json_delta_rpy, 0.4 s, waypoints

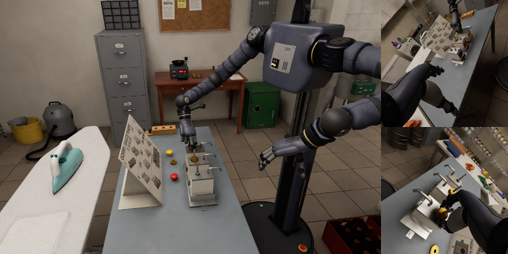R 499 -137 151, -1 0 -100, 18 98 -1, 27, tips 15 26 124, 24 68 125, 7 68 125, -9 40 59, -21 40 53. L 419 381 327, 0 0 -100, -57 82 0, 96, tips 15 12 123, 21 -106 124, 4 -106 125, -13 -107 122, -28 -104 102. Base. Camera 934 838 807, -36 -81 -46, -91 41 -2

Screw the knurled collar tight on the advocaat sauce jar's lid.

{"right": {"position": {"x": -0.1, "y": 0.1, "z": -0.1}, "rotation": {"roll": 0.2, "pitch": -0.2, "yaw": -27.6}, "grip": 0.13, "thumb": {"thumb_x": 3.0, "thumb_y": 21.0, "thumb_z": -6.0}, "index": {"index_x": -2.0, "index_y": -12.0, "index_z": -3.0}, "middle": {"middle_x": -1.0, "middle_y": -10.0, "middle_z": -3.0}, "ring": {"ring_x": -0.4, "ring_y": 1.2, "ring_z": -1.9}, "little": {"little_x": -0.2, "little_y": 1.5, "little_z": -1.8}}, "left": {"position": {"x": 0.3, "y": -0.1, "z": 0.0}}, "base": {"forward": -0.1, "left": 0.0, "turn_left": 0.0}}
